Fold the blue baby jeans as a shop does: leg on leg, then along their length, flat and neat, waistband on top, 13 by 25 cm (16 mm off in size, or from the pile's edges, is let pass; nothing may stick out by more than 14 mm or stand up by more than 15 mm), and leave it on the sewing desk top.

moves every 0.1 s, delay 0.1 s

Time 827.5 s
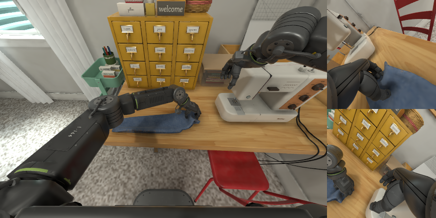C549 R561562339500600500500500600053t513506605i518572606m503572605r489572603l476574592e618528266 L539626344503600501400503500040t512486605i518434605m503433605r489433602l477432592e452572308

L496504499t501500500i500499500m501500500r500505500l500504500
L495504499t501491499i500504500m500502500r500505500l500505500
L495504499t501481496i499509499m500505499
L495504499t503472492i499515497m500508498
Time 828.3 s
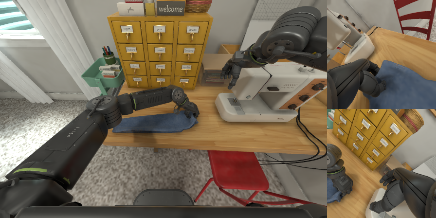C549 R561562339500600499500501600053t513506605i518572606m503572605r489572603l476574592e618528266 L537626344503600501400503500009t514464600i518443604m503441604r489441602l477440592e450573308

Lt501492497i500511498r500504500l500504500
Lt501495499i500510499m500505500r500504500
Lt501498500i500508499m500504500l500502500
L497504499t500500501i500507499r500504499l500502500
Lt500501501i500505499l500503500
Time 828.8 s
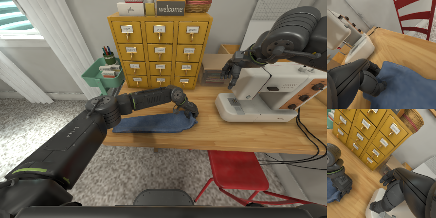C549 R561562339500600499500501600053t513506605i518572606m503572605r489572603l476574592e617528266 L537626344504600501400504500010t514466601i518444605m503443604r489445603l476445592e449573308

Lt500502501i500504499m500502500
Lt500503501i500502500m500501500
Lt499504501
Li500501500r500502500
Lt499504501m500500501
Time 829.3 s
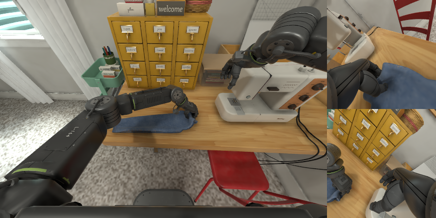C549 R561562339500600499500501600053t513506605i518572606m503572605r489572603l476574592e617528266 L537626344504600501400504500014t513470603i518444605m503444604r489447602l476447592e449573308

hold
L497504500t500499500i500503500m500501500
L496504500t501493498i500506499m500502499
L495503500t501487496i500509498m500504499
L495503499
L495504499t501489496
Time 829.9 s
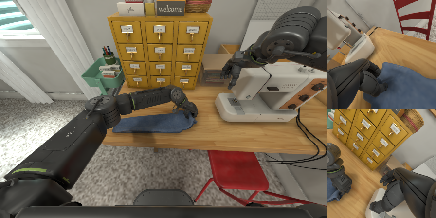C549 R561562339500600499500501600053t513506605i518572606m503572605r489572603l476574592e617528266 L536626344504600501400504500010t513468602i518446605m503445604r489448603l476447592e449573308

Li499509498m500504499r500502500
L496503500t501490496l501501500
hold
L497504500r501502499
Lt502490496m501504499
hold
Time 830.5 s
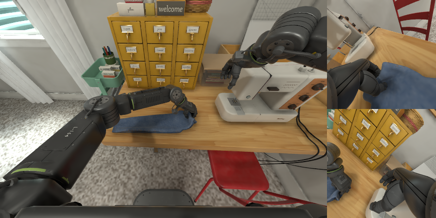C549 R561562339500600499500501600053t513506605i518572606m503572605r489572603l476574592e617528266 L536626344504600501400504500009t513467602i517446605m503445605r490449602l477448592e448573308

L497503500r500502500
Li500510497m500504499l500501500
hold
L497504499
Lt501489496
Lm500504499
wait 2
L498498500500500500500r500502499
L497495500m500505499
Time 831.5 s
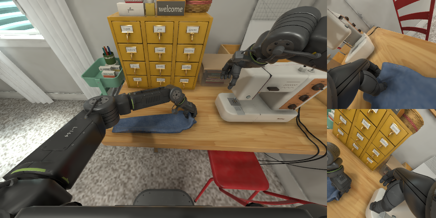C549 R561562339500600499500501600053t513506605i518572606m503572605r489572603l476574592e617528266 L535626344504600501400504500009t513467602i517446605m503446605r489449603l477449592e448573308

L497491500499500500500
L497488500
L497484500499500499500t502489496r500502500l500501500
L497482500500500498500
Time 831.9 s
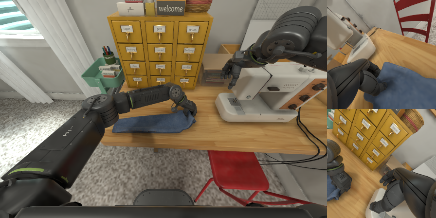C549 R561562339500600499500501600053t513506605i518572606m503572605r489572603l476574592e618527266 L535623344504600500400504500007t513467602i518447605m503447605r489450602l477449592e447571308

L495481500500500497500
L494480499500500497500i500510497
L493480499500500497500
L492480499500500497500
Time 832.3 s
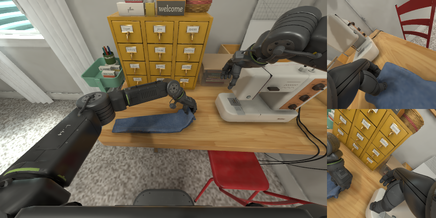C549 R561562339500600499500501600053t513506605i518572606m503572605r489572603l476574592e618528265 L534616344507600500400507500007t513467603i518447605m503447605r489450603l477450592e444569308

L490482499500500497500t502488495m500504498r500502499
L490483499500500497500
L490484499500500497500
L491486499500500497500e490494500
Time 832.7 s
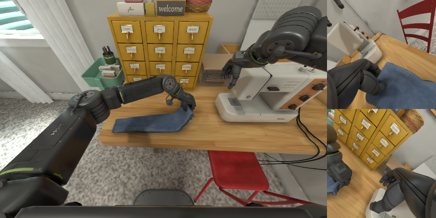C549 R561562339500600499500501600053t513506605i518572606m503572605r489572603l476574592e618528265 L531610344511599500401511500007t513467603i518447605m503448605r489451602l477450592e440568308

L491488499
L492490499500500498500
L494494499
hold
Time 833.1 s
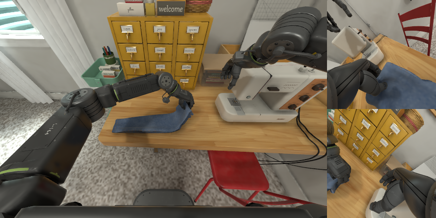C549 R561562339500600499500501600053t513506605i518572606m503572605r489572603l476574592e618528265 L528606344513599500401513500007t513467602i518447605m503448605r489451602l477450592e436566308

hold
hold
L496495499500500499500
L493490499500500498500
L490487499500500497500
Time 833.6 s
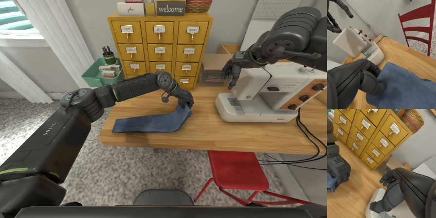C549 R561562339500600499500501600053t513506605i518572606m503572605r489572603l476574592e618528265 L527606344514599500401514500007t513467602i518447605m503448605r489451602l477450592e435566308

L488486499500500497500
L487486499500500497500
L486485499500500496500
L485484499500500496500
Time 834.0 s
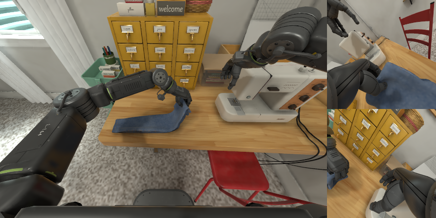C549 R561562339500600499500501600053t513506605i518572606m503572605r489572603l476574592e618528265 L524601344517599500401517500007t513467602i518447605m503447605r489451602l477450592e430565307

L483485498500500496500
L482486498500501496500
L480487499500501496500
L478488499499500495500
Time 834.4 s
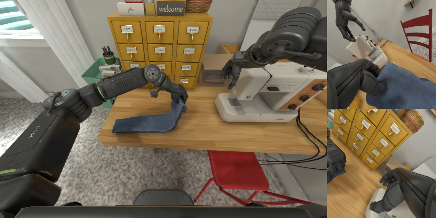C549 R561562339500600499500501600053t513506605i518572606m503572605r489572603l476574592e618528265 L519596344522598500402522500007t513467602i518447605m503447605r489451602l477450592e424565306

L477489499499500495500
L474489499500500494500t501488496e478502491
L473489498500500494500
L471490499500500494500
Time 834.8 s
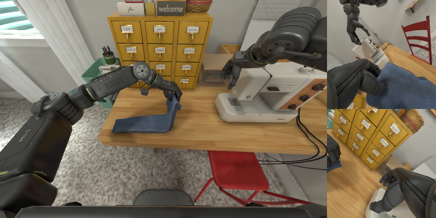C549 R561562339500600499500501600053t513506605i518572606m503572605r489572603l476574592e618528265 L511592343528596500404528500007t513466602i518447605m503447605r489451602l477450592e417566303

L470491498499500494500i499510497l500501500
L469493499500500494500m501505499
L469495499500500494500r500502500
L469498499500500494500t501487495i499511497
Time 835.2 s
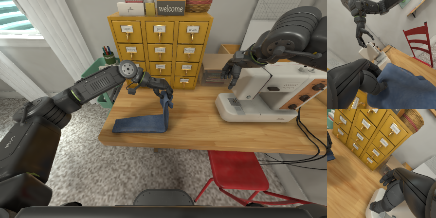C549 R561562339500600499500501600053t513506605i518572606m503572605r489572603l476574592e618528265 L501588343535594500406535500007t513466603i518447605m503447605r489451602l477451592e408567298

L469500498499500494500m500505498l500501500
L469502498500500494500e482507485
L469505498500501494500r501502500e483508484
L469508499500501494500i500511496e484508484
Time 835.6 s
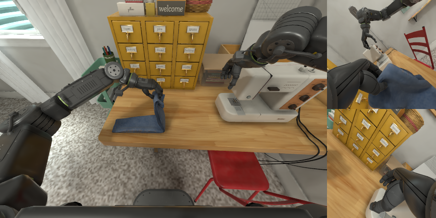C549 R561562339500600499500501600053t513506605i518572606m503572605r489572603l476574592e618528265 L490588343542591500409542500007t513466603i518447606m503448605r489452603l477452592e401571292

L469510499499500494500
L470511499499500495500
L472511499500500495500
L474512498500500495500
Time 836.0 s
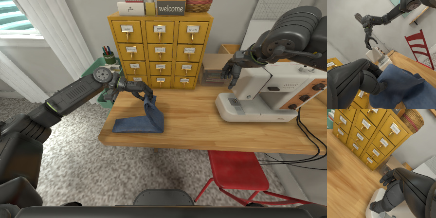C549 R561562339500600499500501600053t513506605i518572606m503572605r489572603l476574592e618528266 L479591343549587500413549500006t513467603i518448606m503448605r490453603l477452592e395574286

L476514499500500495500
L477516498500500495500
L479517499500500496500
L481518499500500496500
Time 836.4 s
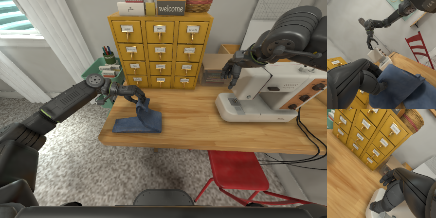C549 R561562339500600499500501600053t513506605i518572606m503572605r489572603l476574592e618528266 L471596343554584500416554500006t513467603i519448606m503448605r490453603l477452592e392577281

L482519499500500496500
L484519499500500496500
L486518499500500497500
L488517499500500497500e500505497
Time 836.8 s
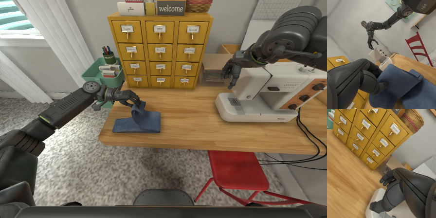C549 R561562339500600499500501600053t513506605i518572606m503572605r489572603l476574592e618528266 L464603343558581500419558500006t513467603i519448606m503448605r490452603l477452592e391581277

L489516499
L490515499500500498500
L492515499500500498500
L493515499500500498500
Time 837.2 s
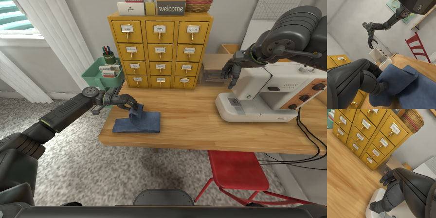C549 R561562339500600499500501600053t513506605i518572606m503572605r489572603l476574592e618528266 L460609343561579500421561500006t513467603i519448606m503448605r490452603l477452592e391583276

L495513499500500498500
L496508499
hold
hold
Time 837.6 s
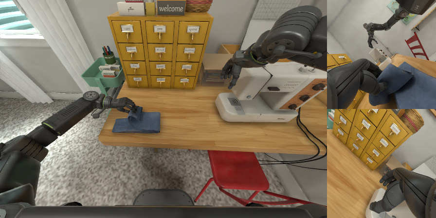C549 R561562339500600499500501600053t513506605i518572606m503572605r489572603l476574592e618528266 L458614342563578500422563500006t513467603i519448606m503448605r490452603l477452592e392585275

hold
hold
hold
L501499499
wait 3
L500501498
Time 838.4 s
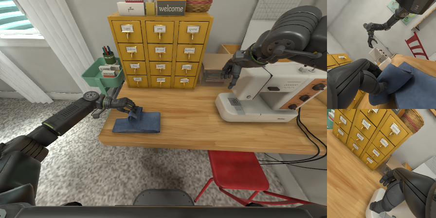C549 R561562339500600499500501600053t513506605i518572606m503572605r489572603l476574592e618527266 L458614343563578500422563500006t513467603i519448606m503448605r490452603l477452592e392585275

L499502497
L497503497
L496503497
L496504497
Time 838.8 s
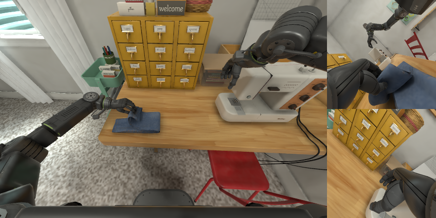C549 R561562339500600499500501600053t513506605i518572606m503572605r489572603l476574592e618527266 L458615342563578500422563500006t513467603i519448606m503448605r490452603l477452592e392586275

L497504497
L498502498
hold
hold
